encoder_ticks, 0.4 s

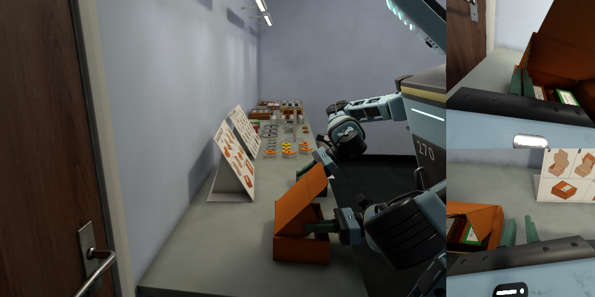R joints 89 55 -101 143 8 -87 80, 432 -204 144, 81 0 -58, 16 -96 22, 19. L joints 87 24 -124 123 -29 -108 115, 441 91 108, 99 -3 -10, -3 -100 2, 2. Torso joints 469. Base. Camera 558 873 552, 14 -95 -27, -99 -13 -4
3063,2673,903,3678,2137,1058,2959,19,3033,2320,640,3449,1720,821,3359,2,469,0,0,2048

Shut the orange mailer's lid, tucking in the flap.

3210,2683,969,3644,2491,1080,2773,23,3031,2321,642,3449,1731,825,3358,0,469,0,0,2048
